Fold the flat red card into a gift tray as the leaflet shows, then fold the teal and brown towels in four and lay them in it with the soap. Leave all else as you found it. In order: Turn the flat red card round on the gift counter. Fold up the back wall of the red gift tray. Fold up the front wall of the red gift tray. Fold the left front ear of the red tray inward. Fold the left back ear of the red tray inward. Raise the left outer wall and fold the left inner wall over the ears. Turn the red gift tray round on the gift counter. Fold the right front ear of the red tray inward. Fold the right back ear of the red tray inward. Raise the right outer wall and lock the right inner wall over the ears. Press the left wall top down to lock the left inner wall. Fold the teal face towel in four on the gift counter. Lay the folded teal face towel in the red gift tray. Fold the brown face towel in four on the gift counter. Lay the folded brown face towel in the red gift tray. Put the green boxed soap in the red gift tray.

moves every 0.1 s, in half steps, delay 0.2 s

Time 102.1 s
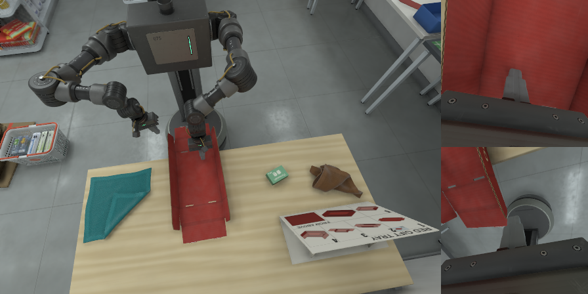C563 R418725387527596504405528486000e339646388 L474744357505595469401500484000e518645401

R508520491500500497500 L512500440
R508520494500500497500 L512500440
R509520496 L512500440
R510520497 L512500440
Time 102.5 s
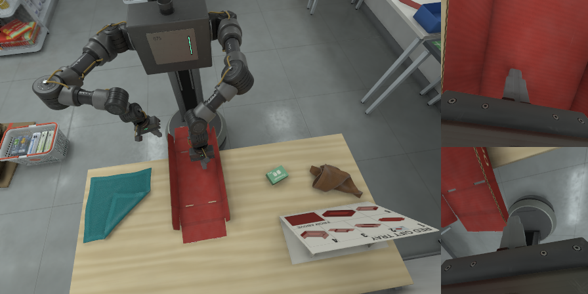C563 R420729384529595505406530486000e340650387 L476744344505595470401500484000e515648400

R510520500499500498500 L512500440
R508522501 L512502446
R508522501 L506508468
R510522503 L502516489
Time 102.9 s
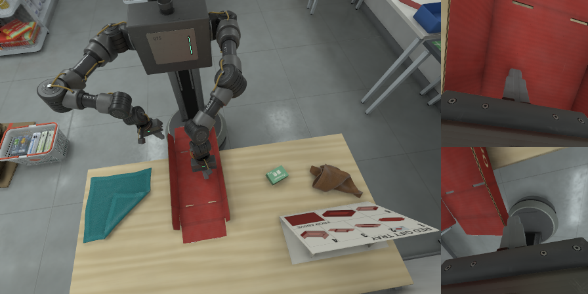C563 R422734384530595505406531486000e342653386 L479744332505595470401500484000e508652399

R510522503 L502516499
R510520503 L500512500500502500500
R508520501 L500508500
R507522502 L500510500
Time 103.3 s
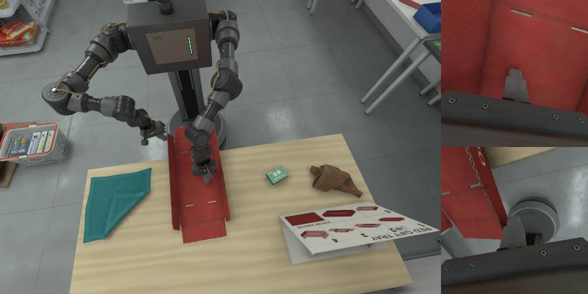C563 R424738384531595505406531486000e344657386 L479747329505595470401500484000e504656399

L500512500
R503504498
hold
hold
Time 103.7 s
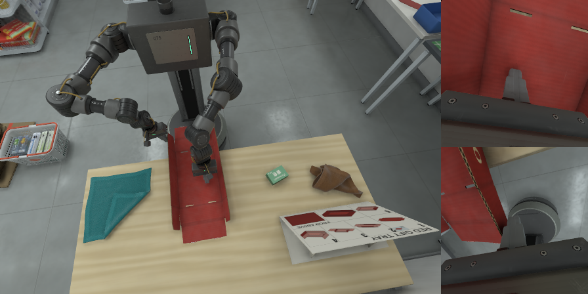C563 R425742385531595504406531486000e345660385 L479747329505595469401500485000e504656399

hold
hold
R500500497
R499500496
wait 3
R510498500501500504500
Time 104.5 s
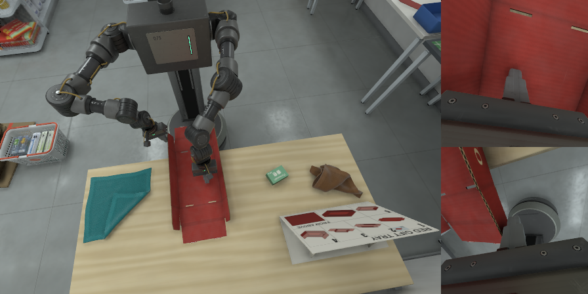C563 R425741384531595504406531486000e345660385 L479747329505595469401500485000e504656399

R518494501500500507500
R522494503499500506500
R524494505
R526494505
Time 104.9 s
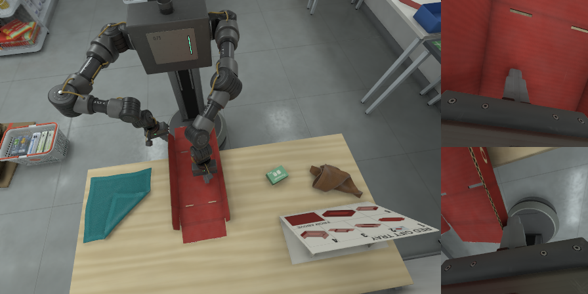C563 R428740385527596504405528486000e350658383 L479747329504595469401500485000e504656399

R530492503
R534492499
R538490497e536488491
R538490491e538482494
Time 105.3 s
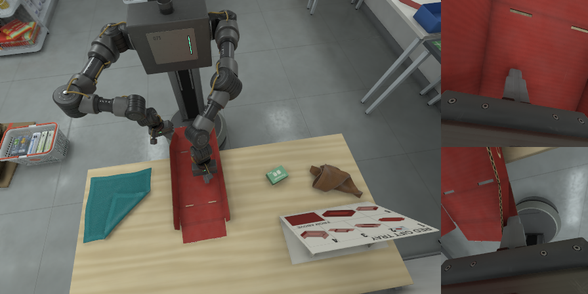C563 R433739386527596504405528486000e354658382 L479747329505595469401500485000e504656399

R537490487e536486495
R537492479e534492495
R536492475e532494496
R533492470e528496497
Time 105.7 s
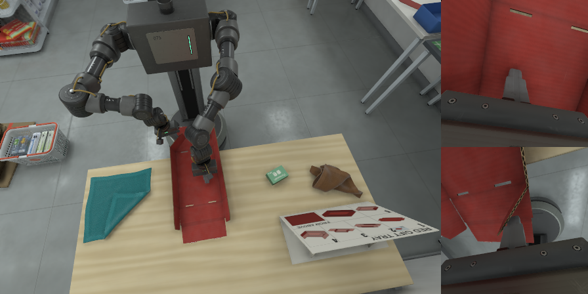C563 R441737384527596504405527486000e362655381 L479747329505595469401500485000e504656399

R527496467
R522496460
R520496457
R514498462
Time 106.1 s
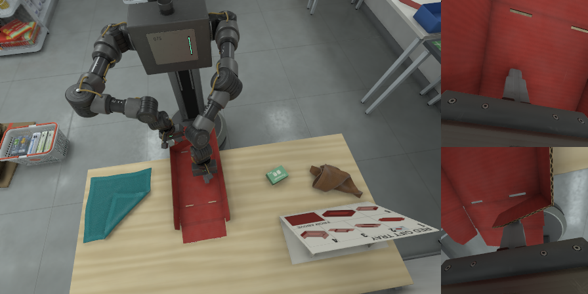C563 R447735377527596504405528486000e369654380 L479747329505595469401500485000e504657399

R511500464
R506502465
R502504463
R498504464
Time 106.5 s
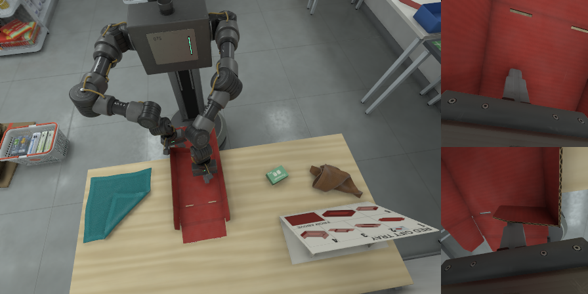C563 R450735370527596504405528486000e373653380 L479747329505595469401500485000e504657399

R496504468
R494504469
R491506469
R488506471
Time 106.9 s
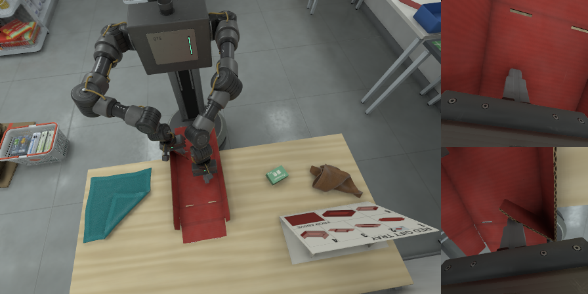C563 R449735363527596504405528486000e374653380 L479747329505595469401500485000e504656399

R486508475
R488506481
R492506486
R496506491
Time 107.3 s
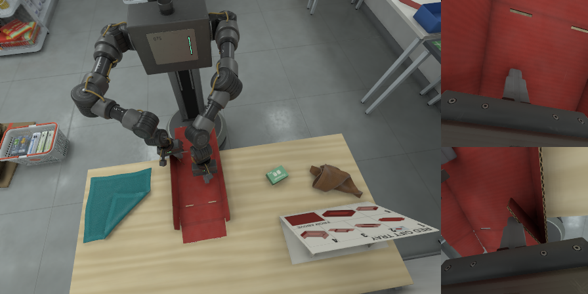C563 R447736358527596504405528486000e374654380 L479747329505595469401500485000e504657399

hold
hold
hold
R506500505
R514498515
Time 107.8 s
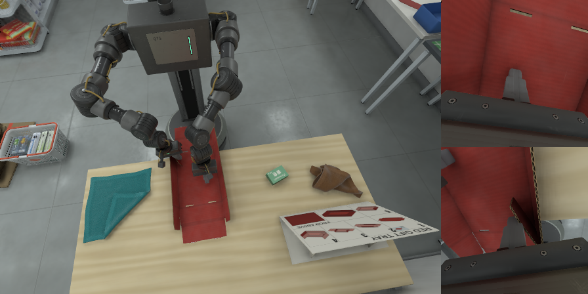C563 R446737356527596504405528486000e374654380 L479747329505595469401500485000e504657399

R518498527
R518498537
R514498545
R508500547
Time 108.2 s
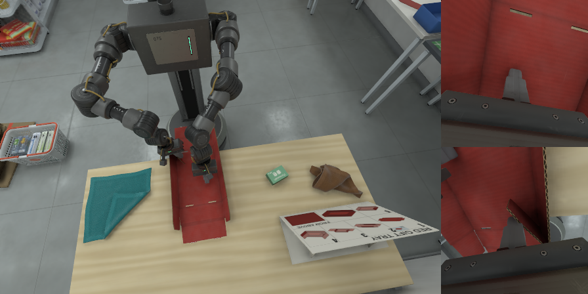C563 R448736359527596504405528486000e374654380 L479747329504595469401500485000e504656399

R500502546
R494506545e488500501
R487506543
R482508542 L500508500
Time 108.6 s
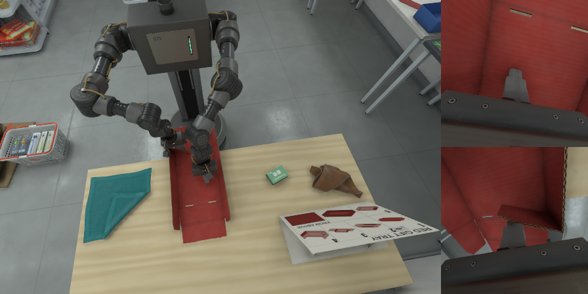C563 R450734370527596504405528485000e373653380 L479747329504595469401500485000e504657399

R478510537 L499490506
R478508534 L497468510
R481498525 L502446516
R485488519 L507440525e532442506
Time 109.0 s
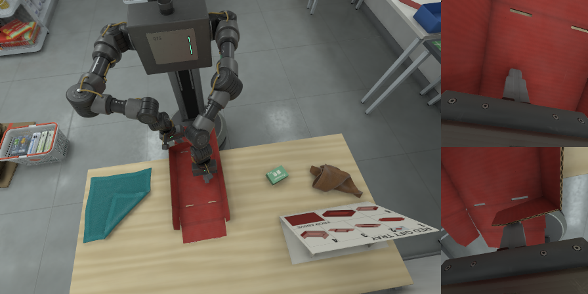C563 R447736377527596504405528486000e369654380 L479747329504595470401500485000e505656399

R486476511 L513438537e542436508
R488468504 L521438547
R494462495 L526440558
R499460488 L529448564501500502500
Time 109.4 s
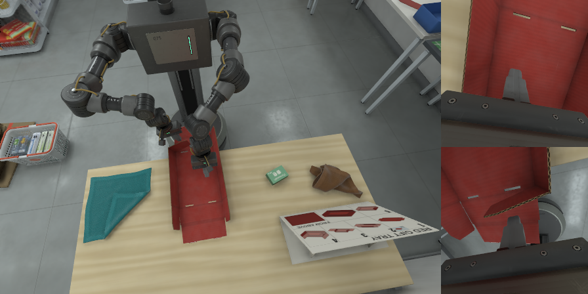C563 R443733382527596504405528486000e365653380 L480734334505595469401500485000e512644400

R505464476494500505500 L529462568506500508500
R510474467487502510500 L528478569512502516500
R517482457484502509500 L525490569516502521500
R521486451484502509500 L525498569516502521500
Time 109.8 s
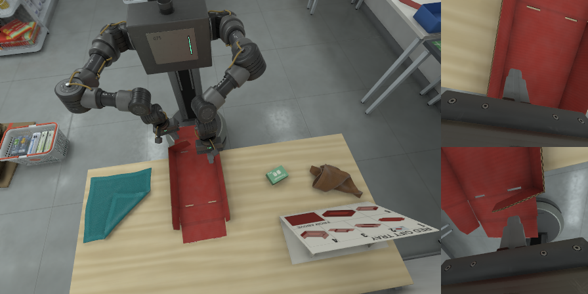C563 R443725378525597501404525485000e367645381 L487723349501596472401497485000e532632406

R520490447483502511500 L523502570516504521500
R519494445483502511500 L525502572514504522500e578504539
R520500440484502509500 L525500572514502522500e578508543
R519506435486502508500 L523500570516502521500e573514543
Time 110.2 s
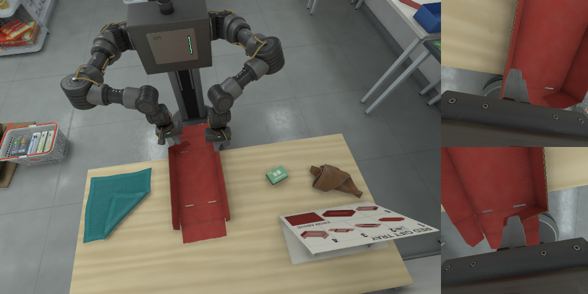C563 R446722369519598491403517484000e374642381 L492722362488597481402485486000e545633411

R517514434488502507500 L518506569516504521500e566522540
R517518429488502507500 L512514569515504519500e559528538
R517518429488502507500 L504528565508502511500e545528529
R517518429488500507500 L497540562e528530517
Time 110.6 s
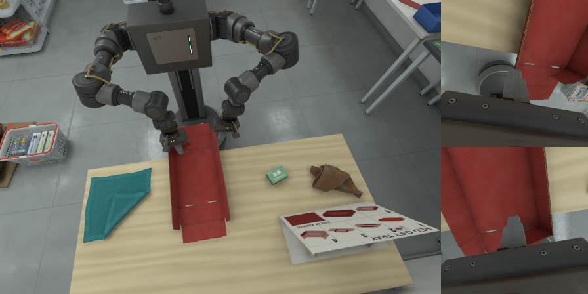C563 R450723355512597481402509484000e384641381 L497722377473596491405472486000e561635420

R515520433488500507500 L490548556e518532507
R514524439488502507500 L485548547e507530500
R513532447491502504500 L485544534e498526494
R510538457 L487536520
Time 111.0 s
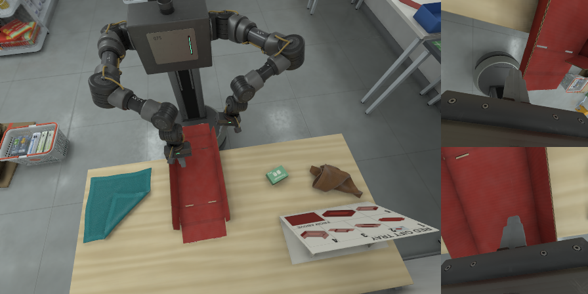C563 R453727340507596473401503484000e396644383 L497730390468595495406468486000e567642424

R508542464 L488528507
R506546468 L488522501
R507546470 L489522498
R507544472 L490520497
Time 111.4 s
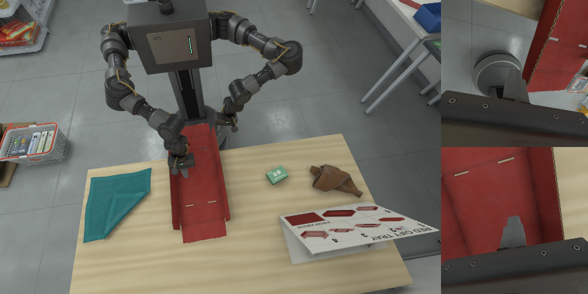C563 R456736330504595470401500485000e406653385 L493738395468595495406468486000e566648422

R504528482 L494512499
hold
hold
hold
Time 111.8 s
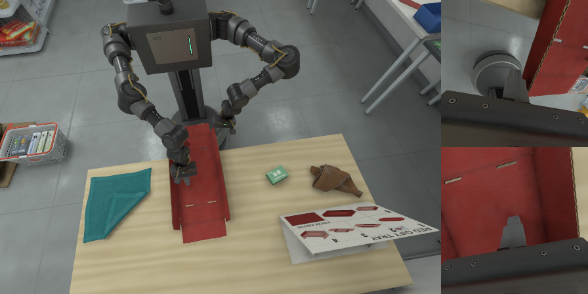C563 R457743325504595470401500485000e412659387 L492742395468595495406468486000e565650421

hold
hold
hold
R500500503
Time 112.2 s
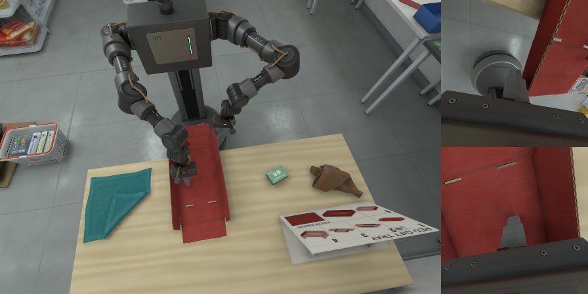C563 R457743325505595470401500485000e411658386 L492742395468595495406468486000e565650421

hold
hold
hold
R500506500
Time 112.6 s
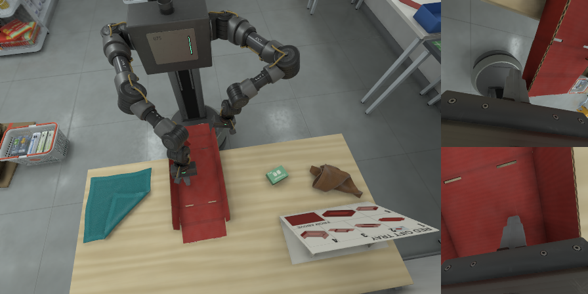C563 R457743325505595470401500485000e411658386 L492742395468595495406468486000e565650421

R500510500
R500514500
R500514500
R498514501
R498512501 L497500500
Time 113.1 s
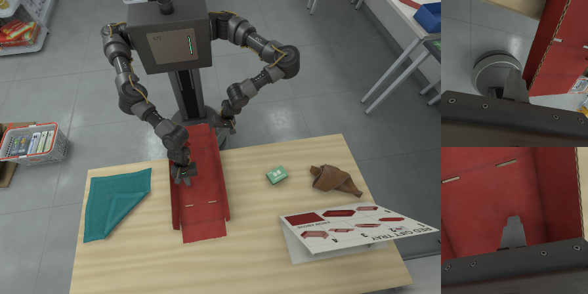C563 R457745325505595470401500485000e412660387 L492742395468595495406468486000e565650421

R500510500 L490496500500500497500
R500512500 L482492499501500494500
R500514500 L478492497
L475494497
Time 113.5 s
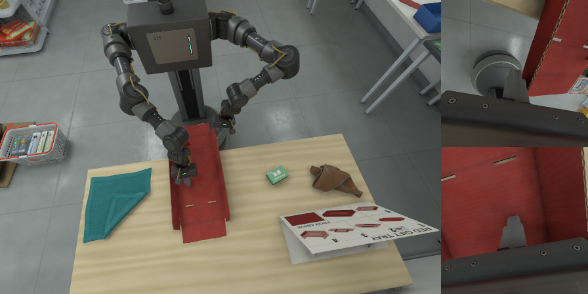C563 R457747325504595469401500485000e412661387 L491741395469595495406468486000e564650420

L474494495
L471492492
L469490489
L468490484
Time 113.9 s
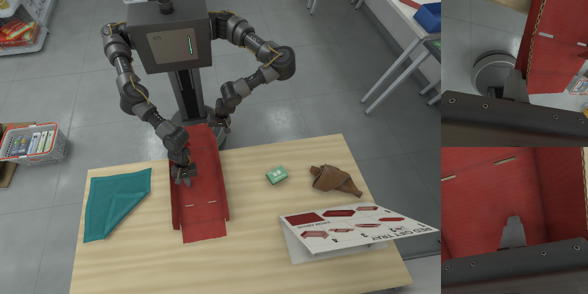C563 R457747325504595469401500485000e412661387 L486740395471595495406470486000e559648416

L467490477
L469490473
L471490469e467486483
L475490467
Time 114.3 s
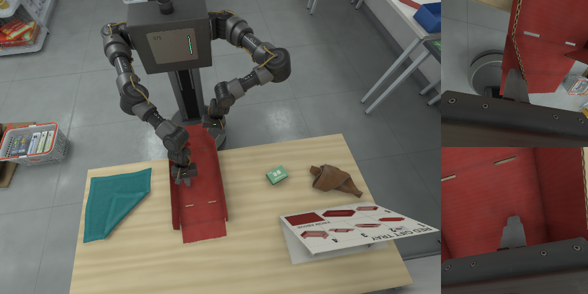C563 R457747325504595469401500485000e412661387 L479738392471595495406470486000e553647413

L480492460
L484494457
L490496454
L495498454
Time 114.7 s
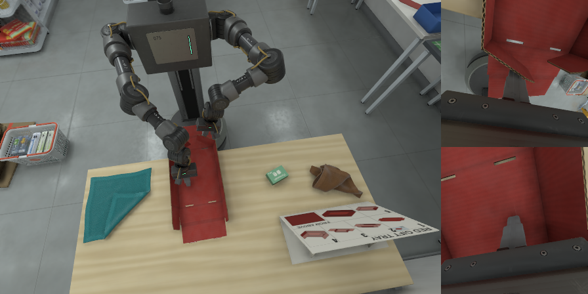C563 R457747325505595469401500485000e412661387 L474735385471595496406470486000e547645409

L500500460
L502500463
L508500464
L510502467
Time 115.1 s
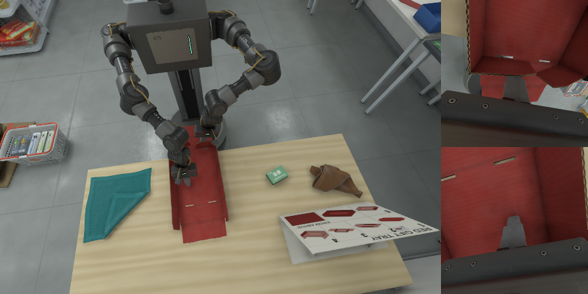C563 R457747325505595469401500485000e412661387 L472735375470595496406470486000e542645407

L513504467
L514504469
L517506472
L518506474
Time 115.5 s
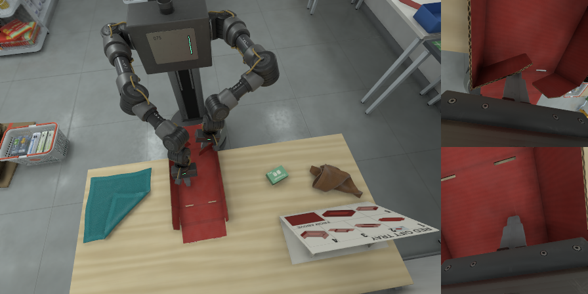C563 R457747325505595469401500485000e412661387 L474735369470595496406470486000e540646407

L520506477
L520506480
L519508485
L516508488
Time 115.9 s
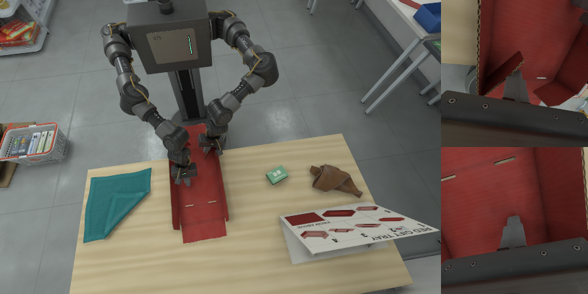C563 R457747325505595469401500485000e412661387 L478736364470595496406470486000e540646407

L510506493
L502504496
L493502500
L485500507
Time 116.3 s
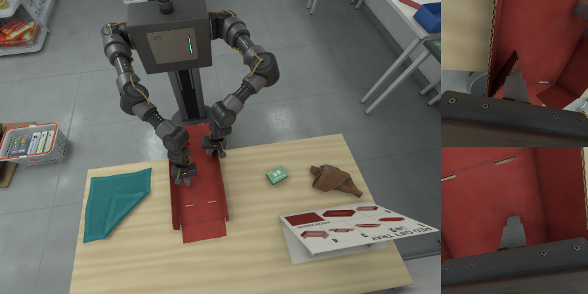C563 R457747325505595469401500485000e412661387 L481736362470595495406470486000e541647407

L476498518
L471496527
L472496536e498488501
L474498542
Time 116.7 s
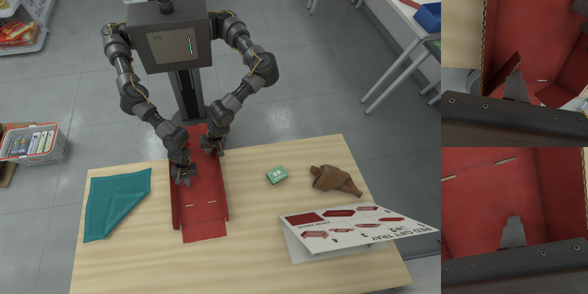C563 R457747325505595469401500485000e412661387 L478735364470595495406470486000e541646407

L482502546
L490504546
L497506545
L502508546
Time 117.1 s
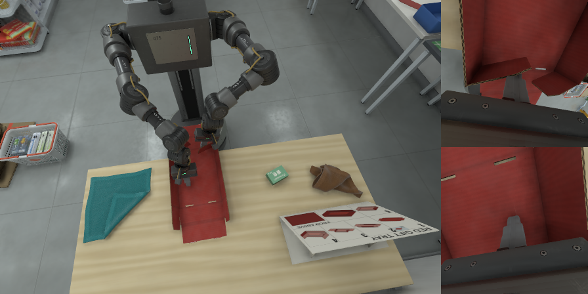C563 R457747325505595469401500485000e412661387 L473734372471595495406470486000e541644407

L507510542
L509510538
L510506530
L510504523
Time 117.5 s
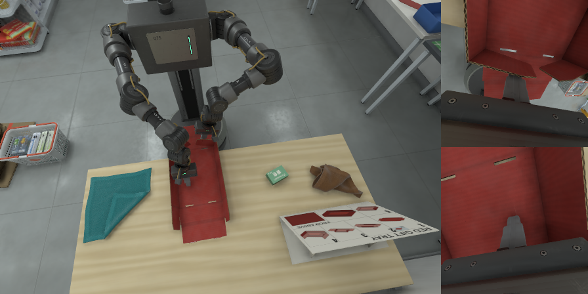C563 R457747325505595469401500485000e412661387 L473735383471595495406470486000e546645409

L506504511
hold
hold
L500500497
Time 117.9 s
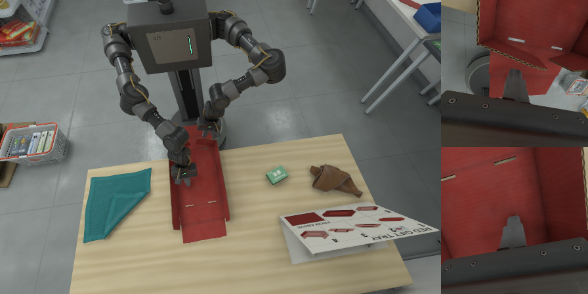C563 R457747325505595469401500485000e412661387 L475736388470595495406470486000e548646410

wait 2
L500502497
L501504494
hold
L500502497
hold
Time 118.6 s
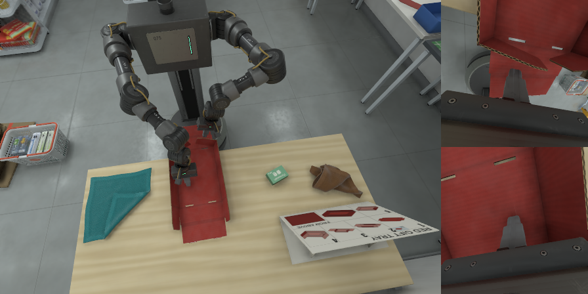C563 R457747325505595469401500485000e412661387 L475736387470595495406470486000e548646410

hold
L497500510500488503500
R500516500 L496498521501478504500
L493496528499474506500
R500518500 L495498526499474506500
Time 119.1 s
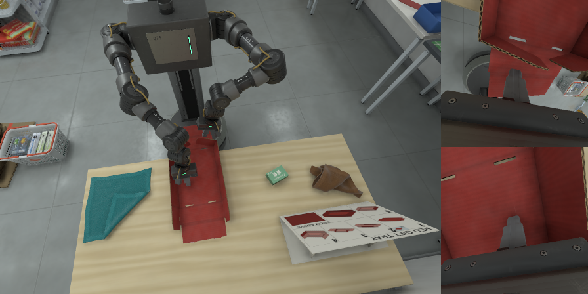C563 R457747325505595469401500485000e412661387 L474736389470595494407469481000e549646411

L494500525500474507500
R500520500 L491500522500474507540
L491502517500472507540e500502500
L490504513500470507540
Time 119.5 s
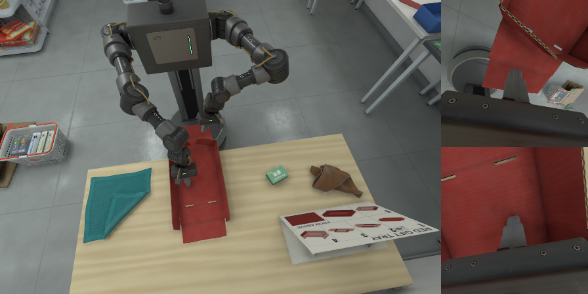C563 R457747325505595469401500485000e412661387 L473735395467594487414465463000e552648412

L487504510499468508540
L486506508499468508528
L485506507499470508500
L486506508500470507500
